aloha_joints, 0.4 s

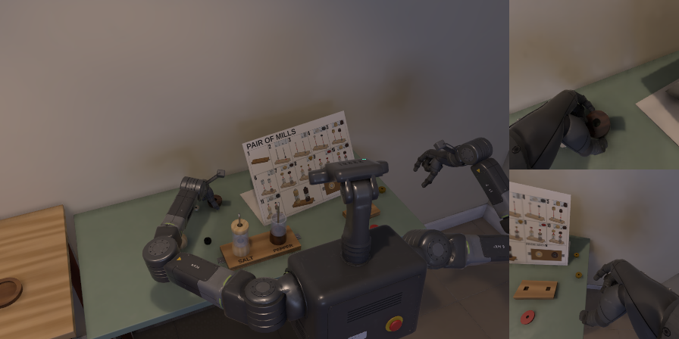R joints 144 110 -104 115 -89 80 -147, 371 -471 173, 11 37 -92, 95 -30 0, 44, tips 16 6 124, 15 87 126, 6 43 74, -10 41 66, -21 40 59. L joints 86 38 -81 72 75 -47 43, 682 167 20, 0 -39 -92, -100 0 0, 39, tips 15 -11 124, 15 -85 126, 7 -44 74, -10 -41 66, -21 -39 59. Torso joints 202. Base. Camera -531 452 1164, 73 -27 -63, -36 -93 -2
[1.505, 0.663, -1.416, 1.259, 1.314, -0.812, 0.759, 0.40, 0.015, -0.011, 0.124, 0.015, -0.085, 0.126, 0.007, -0.044, 0.074, -0.010, -0.041, 0.066, -0.021, -0.039, 0.059, 2.509, 1.915, -1.822, 2.016, -1.554, 1.399, -2.564, 0.46, 0.016, 0.006, 0.124, 0.015, 0.087, 0.126, 0.006, 0.043, 0.074, -0.010, 0.041, 0.066, -0.021, 0.040, 0.059, 0.202, 0.000, 0.000, 0.000]

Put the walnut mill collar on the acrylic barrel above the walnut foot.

[1.505, 0.663, -1.416, 1.258, 1.314, -0.812, 0.758, 0.31, 0.015, -0.016, 0.124, 0.015, -0.078, 0.126, 0.007, -0.044, 0.074, -0.010, -0.041, 0.065, -0.022, -0.039, 0.059, 2.509, 1.915, -1.822, 2.015, -1.554, 1.399, -2.564, 0.46, 0.015, 0.006, 0.124, 0.015, 0.087, 0.126, 0.006, 0.044, 0.073, -0.010, 0.041, 0.065, -0.022, 0.040, 0.059, 0.202, 0.000, 0.000, 0.000]
